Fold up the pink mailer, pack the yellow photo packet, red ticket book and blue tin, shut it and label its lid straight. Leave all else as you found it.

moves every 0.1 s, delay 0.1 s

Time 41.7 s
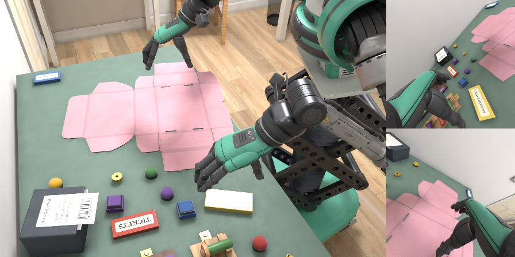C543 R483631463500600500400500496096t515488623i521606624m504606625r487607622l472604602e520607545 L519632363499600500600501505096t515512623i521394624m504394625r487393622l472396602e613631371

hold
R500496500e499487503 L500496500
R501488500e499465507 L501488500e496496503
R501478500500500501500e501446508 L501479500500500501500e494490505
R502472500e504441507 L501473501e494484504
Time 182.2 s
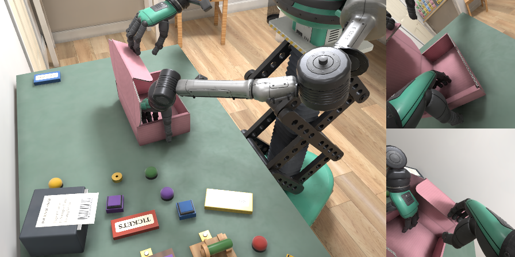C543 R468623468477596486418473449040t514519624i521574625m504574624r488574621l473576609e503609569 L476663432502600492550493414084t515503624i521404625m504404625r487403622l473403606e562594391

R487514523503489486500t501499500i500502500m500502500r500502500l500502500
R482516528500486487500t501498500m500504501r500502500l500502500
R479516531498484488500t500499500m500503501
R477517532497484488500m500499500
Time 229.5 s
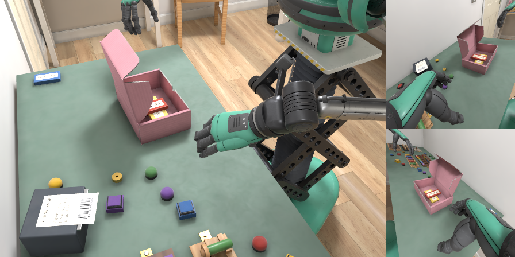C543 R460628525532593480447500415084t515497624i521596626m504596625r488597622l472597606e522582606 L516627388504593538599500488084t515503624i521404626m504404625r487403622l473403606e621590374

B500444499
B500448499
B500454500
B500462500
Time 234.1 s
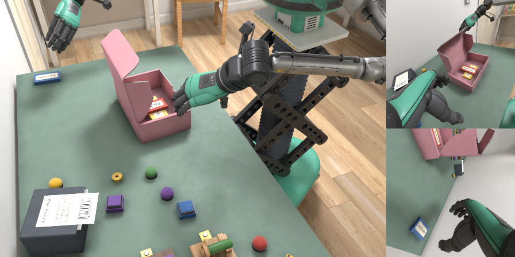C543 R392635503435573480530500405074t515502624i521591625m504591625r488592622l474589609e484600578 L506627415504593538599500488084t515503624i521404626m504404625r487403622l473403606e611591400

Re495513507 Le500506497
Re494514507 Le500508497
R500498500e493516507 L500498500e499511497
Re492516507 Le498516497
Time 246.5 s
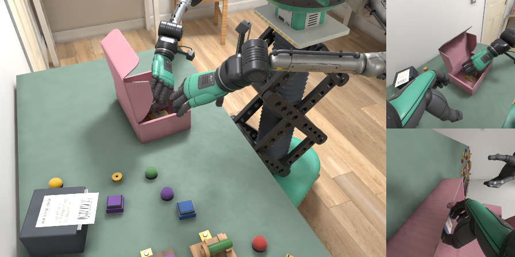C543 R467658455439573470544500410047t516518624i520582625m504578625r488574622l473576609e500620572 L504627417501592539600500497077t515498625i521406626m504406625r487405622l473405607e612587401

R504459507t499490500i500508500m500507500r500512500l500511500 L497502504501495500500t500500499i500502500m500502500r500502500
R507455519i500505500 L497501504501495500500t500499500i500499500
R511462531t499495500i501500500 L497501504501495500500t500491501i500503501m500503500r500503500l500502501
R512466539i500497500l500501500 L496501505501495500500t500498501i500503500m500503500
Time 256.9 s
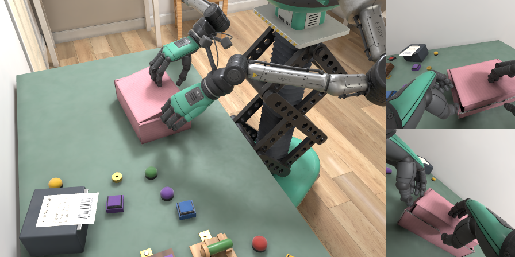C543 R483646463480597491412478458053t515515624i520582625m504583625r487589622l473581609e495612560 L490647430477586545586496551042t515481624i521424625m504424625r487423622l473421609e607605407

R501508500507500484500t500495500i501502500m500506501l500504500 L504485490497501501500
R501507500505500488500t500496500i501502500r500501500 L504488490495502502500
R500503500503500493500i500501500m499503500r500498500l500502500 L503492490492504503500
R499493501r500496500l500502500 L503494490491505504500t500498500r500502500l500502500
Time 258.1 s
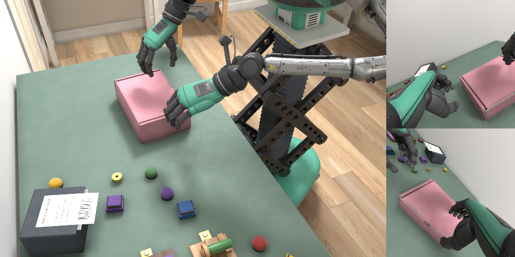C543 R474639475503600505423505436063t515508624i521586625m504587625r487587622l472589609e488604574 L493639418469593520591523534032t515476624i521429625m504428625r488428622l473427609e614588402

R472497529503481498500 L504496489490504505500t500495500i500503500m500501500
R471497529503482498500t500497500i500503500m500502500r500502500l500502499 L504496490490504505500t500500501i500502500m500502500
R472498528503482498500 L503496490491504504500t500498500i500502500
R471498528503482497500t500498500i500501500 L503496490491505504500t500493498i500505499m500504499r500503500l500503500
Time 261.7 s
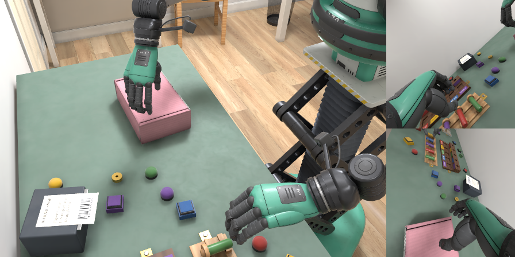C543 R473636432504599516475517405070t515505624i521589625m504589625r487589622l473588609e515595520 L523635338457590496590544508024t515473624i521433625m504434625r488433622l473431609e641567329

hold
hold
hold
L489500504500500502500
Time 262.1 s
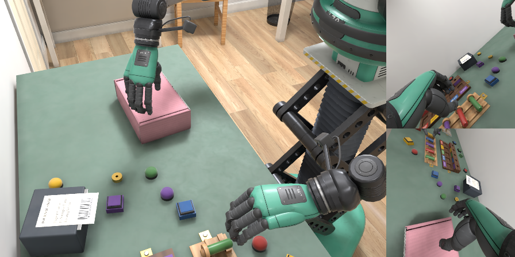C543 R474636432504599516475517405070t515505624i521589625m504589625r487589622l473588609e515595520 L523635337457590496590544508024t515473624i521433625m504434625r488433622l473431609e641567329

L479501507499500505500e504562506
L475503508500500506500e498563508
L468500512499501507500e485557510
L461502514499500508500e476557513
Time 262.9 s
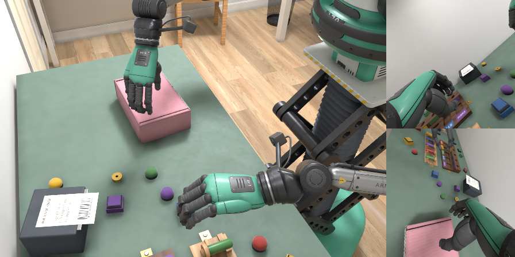C543 R474636432504599516475517405070t515505624i521589625m504589625r487589622l473588609e515595520 L496636346441581495580559507024t515473624i521433625m504434625r488433622l473431609e626611339

L453503517499500511500
L453503517499500511500
L452503516499500511500
L452503515499500510500
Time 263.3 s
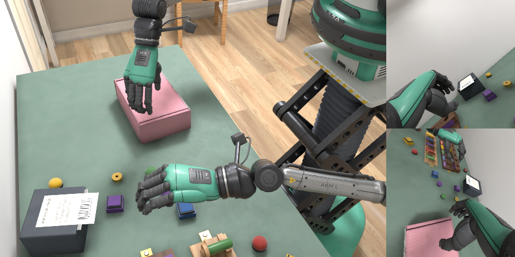C543 R474636432504599516475517405070t515505624i521589625m504589625r487589622l473588609e515595520 L476637353430571495571570506024t515473624i521433625m504434625r488433622l473431609e609624352

L461503512499500508500
L480502507499499505500
hold
L502501498
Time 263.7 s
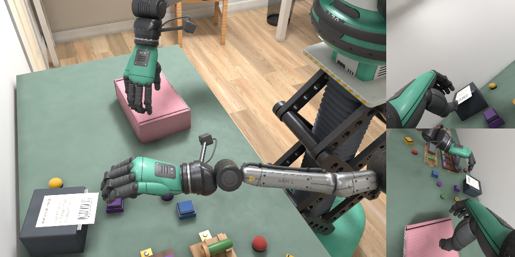C543 R473636432504599516475517405070t515505624i521589625m504589625r487589622l473588609e515595520 L462637358424565494564576505024t515473624i521433625m504434625r488433622l473431609e599627361

hold
L500500499
hold
L499501500
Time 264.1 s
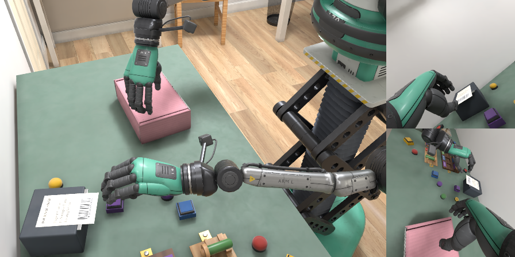C543 R474636432504599516475517405070t515505624i521589625m504589625r487589622l473588609e515595520 L462638357424564493564577505024t515473624i521433625m504434625r488433622l473431609e599628361

L491512498500500504500
L481525497500501508500
L477530499500501507500
L478522499499500504500
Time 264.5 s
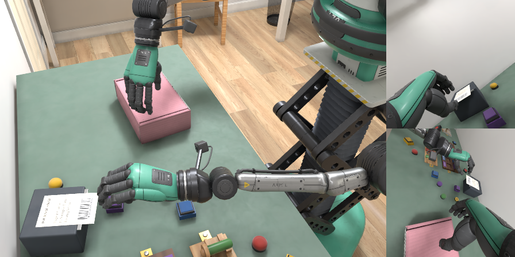C543 R474636432504599516475517405070t515505624i521589625m504589625r487589622l473588609e515595520 L457644356420559494559581505024t515473624i521433625m504434625r488433622l473431609e592629369

L482512499
L485505499
L487501499
L488500499
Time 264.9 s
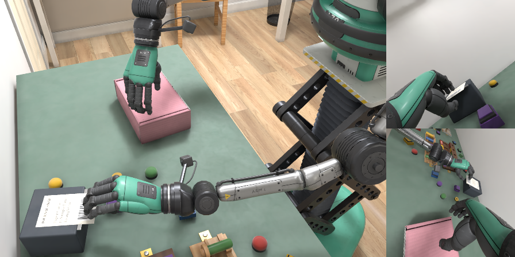C543 R474636432504599516475517405070t515505624i521589625m504589625r487589622l473588609e515595520 L450649356418557493557582504024t515473624i521433625m504434625r488433622l473431609e584626373

L492500500
hold
hold
Lt500499500i500502500m500502500r500502500l500502500
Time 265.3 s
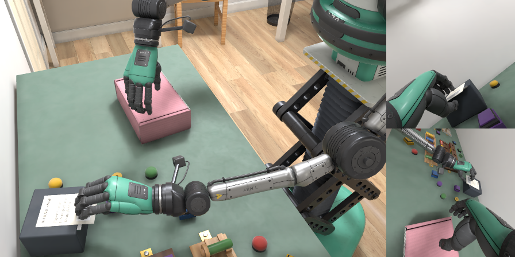C543 R474636432504599516475517405070t515505624i521589625m504589625r487589622l473588609e515595520 L447649356418557493557582504024t515473624i521434625m504434625r488433622l473431609e581625374

Lt500496500i500505500m500505500r500505500l500505500
Lr500505500
Lt500497500i500505500m500505500r500505500l500505500
Lt500497500i500505500m500505500r500505500l500505500
Lt500497500i500505500m500505500r500505500l500505500
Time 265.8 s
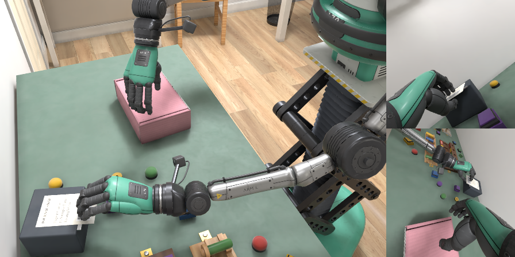C543 R474636432504599516475517405070t515505624i521589625m504589625r487589622l473588609e515595520 L447649356418557493557582504014t515469624i521439625m504440625r488439622l473437609e581625374

Lt500497500i500505500m500505500r500505500l500505500
Lt500497500i500505500m500505500r500505500l500505500
Lt499497500i500505500m500505500r500505500l500505500
Lt499496501i500505500m500500499r500504500l500504500
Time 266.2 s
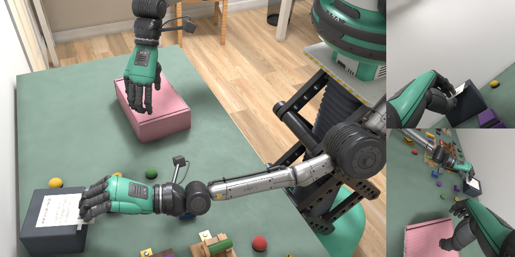C543 R474636432504599516475517405070t515505624i521589625m504589625r487589622l473588609e515595520 L447648356418557493557582504006t515466624i521445626m504445626r488446622l473444609e581625374

Lt500497500i500501499m500499499
Lt500495498i499504498m500503499r500505500l500505500
L499500499t501492496i499506497m500504499
L498495499t501492497r500502499
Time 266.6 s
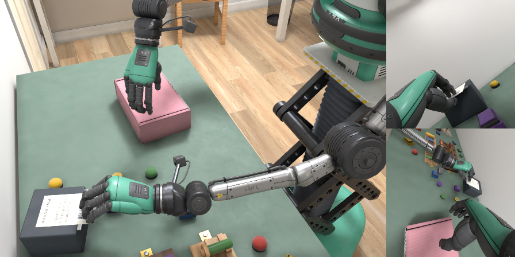C543 R474636432504599516475517405070t515505624i521589625m504589625r487589622l473588609e515595520 L447648356418557493557582504004t515465625i521447626m504446625r487449622l472449609e581625374

L497490499t501492498m500503499r501503498
L496485499
L495481500t500493498i500505498m500502499
L495478500501500501500t500493498
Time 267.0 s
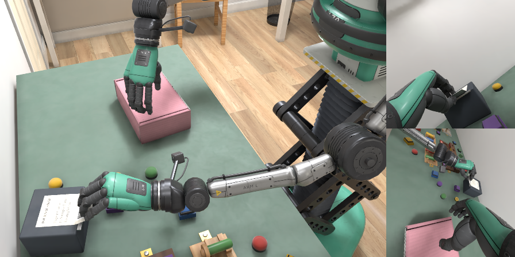C543 R474636432504599516475517405070t515505624i521589625m504589625r487589622l473588609e515595520 L446644356418557493557582504000t516461623i521449625m504449625r488451621l473451609e581624372

L494474500500500502500m501503499
L493470500
L494465499t500493498i499505499r500499500
L497464499500500498500
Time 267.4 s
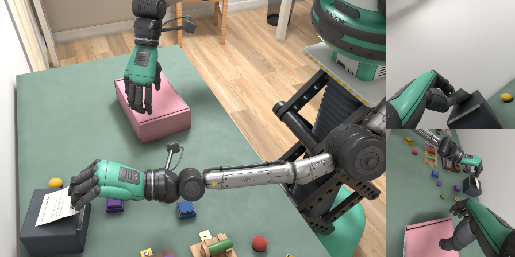C543 R474636432504599516475517405070t515505624i521589625m504589625r487589622l473588609e515595520 L444633355418556493556583504000t516461623i521449625m504449625r488453621l473451609e580621368

L503465500501500495500i499506498
L512468501501500490500
L520474501501501486500
L517485501501501488500t500491497m500504499
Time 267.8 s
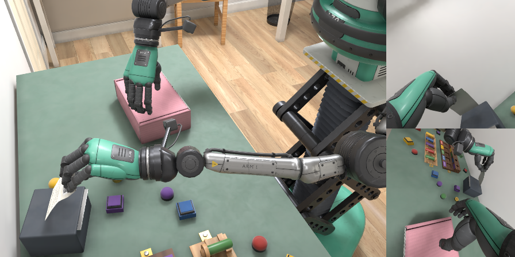C543 R473636432504599516475517405070t515505624i521589625m504589625r487589622l473588609e515595520 L446620356423564493563577505000t516461624i521450625m504449625r488452621l473451609e584612354

L509495501
hold
hold
hold
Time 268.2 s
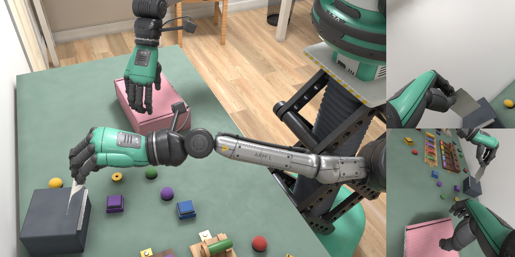C543 R474636432504599516475517405070t515505624i521589625m504589625r487589622l473588609e515595520 L450618356428570495569572505000t516461624i521450625m504450625r488452621l473451609e585609350

B500495500
B500485500
B499471500
B499460501
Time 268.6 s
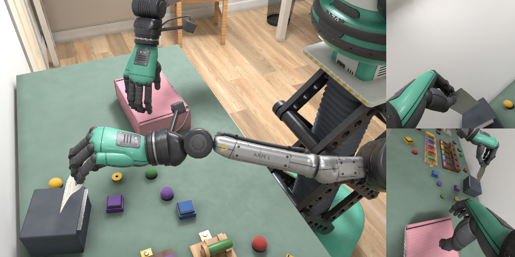C543 R473636434504598517475517405070t515505624i521589625m504589625r487589622l473588609e513595525 L449618358428569495569572506000t516461624i521450625m504450625r488452621l473451609e583609355

B499451501
B499445501
B499441500
B499441500
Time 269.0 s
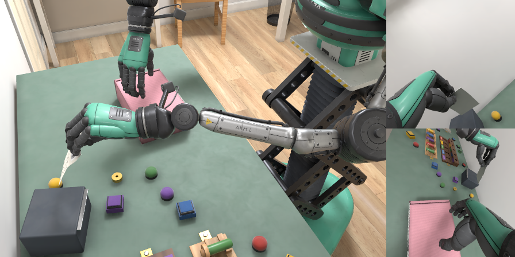C543 R465636454504599517475517405070t515505624i521589625m504589625r487589622l473588609e505595545 L442617378428570495569572505000t516461624i521450625m504450625r488452621l473451609e576609375

L500500500 B499444500
B499449501
B500457501
B500467501
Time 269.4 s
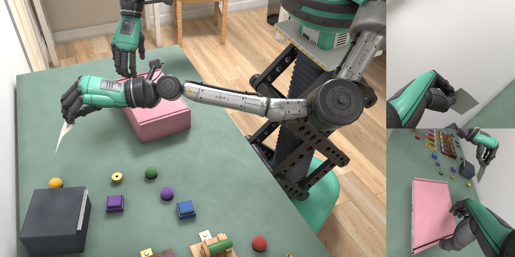C543 R457636475504599516475517405070t515505624i521589625m504589625r487589622l473588609e498595565 L434617400428570494569572505000t516461624i521450625m504450625r488452621l473451609e568609395

B500480500
B499492500
hold
Lt500492497m500504497
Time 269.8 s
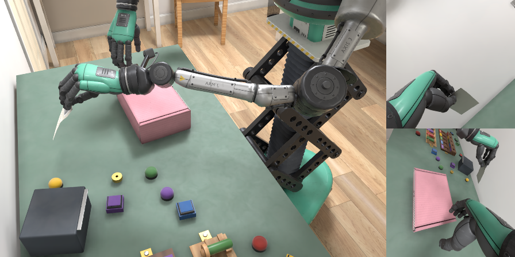C543 R455636482504599516475517405070t515505624i521589625m504589625r487589622l473588609e496595570 L431618406429570494569572505000t516461624i521450625m504450625r488452621l473451609e567609400

hold
hold
L502499504500500499500
R499499500 L516498511501498493500
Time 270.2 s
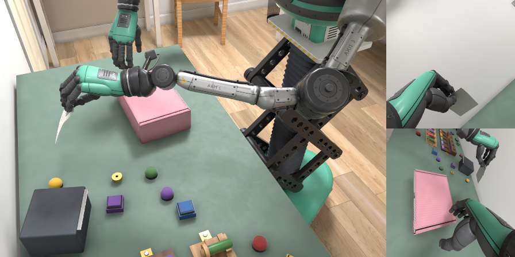C543 R455636481504599516475517405070t515505624i521589625m504589625r487589622l473588609e496595570 L432618405428570494569572505000t516461623i521450625m504450624r488452621l473451609e567609400

R499498498 L532498520501495486500
R498497498 L542497526502493484500
R497498499 L543497528502492485500
R497498500 L543498530501490490500e512506498
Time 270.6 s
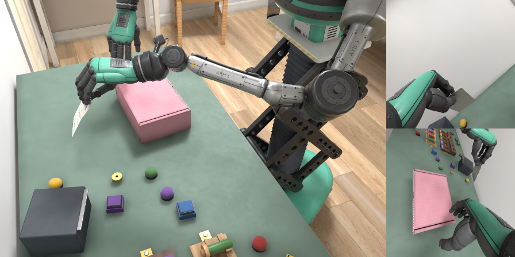C543 R454636481504599517476517405070t515505624i521589625m504589625r487589622l473588609e496595569 L445617413441581492580559512000t516461623i521450625m504450624r488452621l473451609e573610396

R497499499 L544499530500487494500e512511502
R497498498 L546500531499485499500e511517508
R497498498 L545500530499483502500e509521513
R497497499 L540501530498484506500e507521517
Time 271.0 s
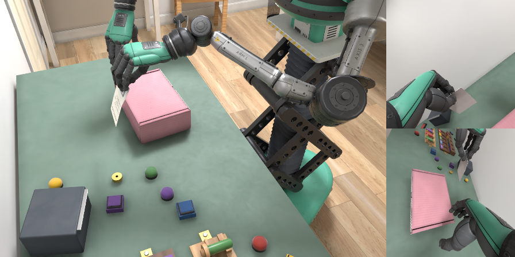C543 R453635480504599516475517405070t515505624i521589625m504589625r487589622l473588609e495594568 L463617425449584482580554527000t516461623i521450625m504450624r488452621l473451609e578616399

R497498499 L533502529497487508500e504519519
R497498499 L523504529496491510500e503518518
R497499499 L515506527495494512500e502516518
R497498499 L505508526493497514500e501513516
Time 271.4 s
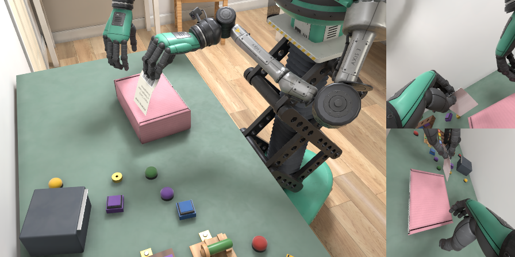C543 R452635480504599516475517405070t515505624i521589625m504589625r487589622l473588609e495594567 L474618437443576469567565536000t515461623i521450625m504450624r488452621l473451609e580623406

R497498499 L498510526492500515500e500510514
R497499499 L494511525492503516500
R497499499 L492512525491504517500
R498498498 L491513523491504516500
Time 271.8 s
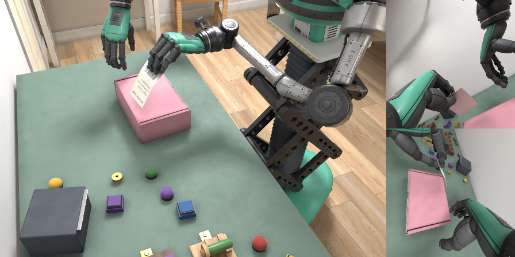C543 R450634480504599516475517405070t515505624i521589625m504589625r487589622l473588609e495593566 L473622446428559462551581528000t516461623i521450625m504450624r488452621l473451609e580627411

R498498498 L491514522492504515500
R497498499 L493517518494503512500
R497498499 L495519513496501508500
L497513507
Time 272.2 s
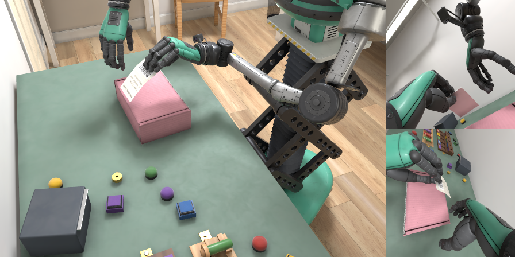C543 R449633479504599516475517405070t515505624i521589625m504589625r487589622l473588609e494593564 L469628455417540460536592517000t516461623i521450625m504450624r488452621l473451609e577630417

L499505502
hold
L501500499500501500500
hold
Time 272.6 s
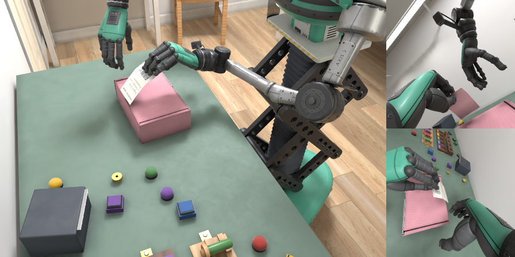C543 R449633479504599516475517405070t515505624i521589625m504589625r487589622l473588609e494593564 L469630456417538460534593516000t516461623i521450625m504450624r488452621l473451609e577630417

L500499500
Lt499492498i500505499m500503499
hold
L500499499
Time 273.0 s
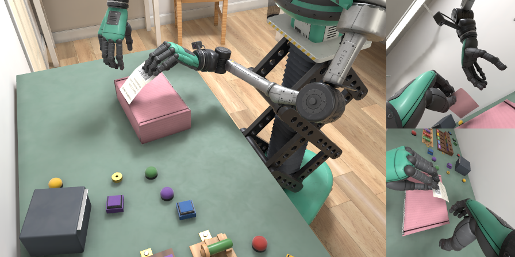C543 R449633479504599516475517405070t515505624i521589625m504589625r487589622l473588609e494593564 L469630456416538461534593516000t515461624i521449626m504450625r488452621l473451609e577630417

R500499500 Lt499490497i499506498m501505498
hold
hold
R505501496 L504502502
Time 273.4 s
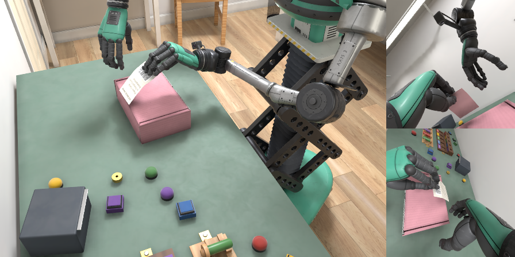C543 R449633479504599516475517405070t515505624i521589625m504589625r487589622l473588609e494593564 L469630455416538461534593516000t515461624i521450626m504450625r488452621l473451609e577630417

R509503492 L508505504
R512504490 L511509506
R511503491 L511511505e504501500
R511504491 L511513505e503501500
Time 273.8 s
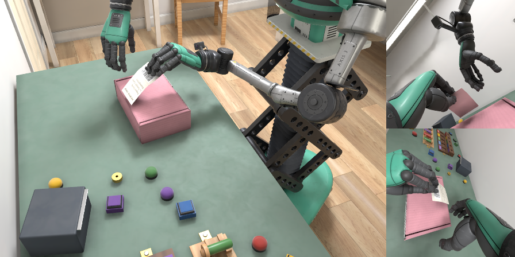C543 R452634476504599516475517405070t515505624i521589625m504589625r487589622l473588609e494594563 L472632457416538460534593516000t515461624i521450626m504450625r488452621l473451609e579631417

R512505489 L510513504
R515508484 L509516504
R517509479 L508516504
R519511475 L507517504
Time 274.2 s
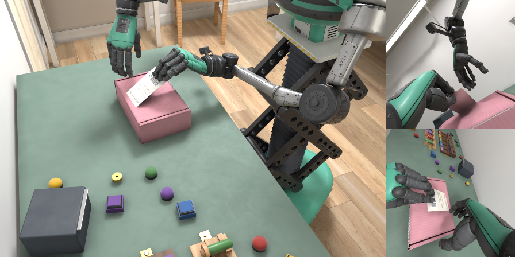C543 R458637471504599517475517405070t515505624i521589625m504589625r487589622l473588609e495596560 L475638459416538461534593516000t515461624i521450626m504450625r488452621l473451609e581632418

R518512476 L505517503
R512515485 L503510501
R504517494 L501504500
R500516500
